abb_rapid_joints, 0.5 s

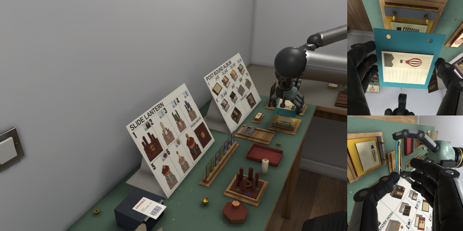R joints 87 72 -100 121 -29 33 56, 441 -114 179, -2 89 -46, -6 46 89, 17, tips 0 -18 145, 23 17 147, 0 17 147, -23 17 147. L joints 103 32 -110 117 -45 9 -3, 440 -19 114, -5 -48 -88, 100 -1 -4, 96, tips 0 60 145, 23 -53 147, 0 -54 147, -23 -54 147. Torso joints 709. Base. Camera 213 1349 785, 47 -75 -47, -86 -51 -5
T_ROB_R: MoveAbsJ [86.7,72.5,-99.7,120.8,-29.2,33.4,56.0], vmax, fine, tool0;
T_ROB_R: g_MoveTo 17.3;
T_ROB_R: Set_thumb [0.0,-18.4,145.3];
T_ROB_R: Set_index [23.0,17.0,146.5];
T_ROB_R: Set_middle [0.0,16.6,147.0];
T_ROB_R: Set_ring [-23.0,17.2,147.0];
T_ROB_L: MoveAbsJ [103.2,31.8,-109.8,117.5,-44.9,8.8,-2.6], vmax, fine, tool0;
T_ROB_L: g_MoveTo 95.8;
T_ROB_L: Set_thumb [0.0,59.9,145.4];
T_ROB_L: Set_index [23.0,-53.3,146.8];
T_ROB_L: Set_middle [0.0,-53.6,146.5];
T_ROB_L: Set_ring [-23.0,-53.8,146.9];
Set_torso [708.6];
Set_base [0.0,0.0,0.0];

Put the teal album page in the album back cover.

T_ROB_R: MoveAbsJ [106.5,61.8,-102.8,112.9,-62.0,41.4,21.6], vmax, fine, tool0;
T_ROB_R: g_MoveTo 17.5;
T_ROB_R: Set_thumb [0.0,-19.3,145.2];
T_ROB_R: Set_index [23.0,17.9,146.5];
T_ROB_R: Set_middle [0.0,16.7,147.0];
T_ROB_R: Set_ring [-23.0,17.3,147.0];
T_ROB_L: MoveAbsJ [107.9,6.5,-112.6,105.2,-61.5,12.2,8.8], vmax, fine, tool0;
T_ROB_L: g_MoveTo 80.9;
T_ROB_L: Set_thumb [0.0,50.9,146.4];
T_ROB_L: Set_index [23.0,-48.7,147.1];
T_ROB_L: Set_middle [0.0,-48.1,147.0];
T_ROB_L: Set_ring [-23.0,-49.3,147.2];
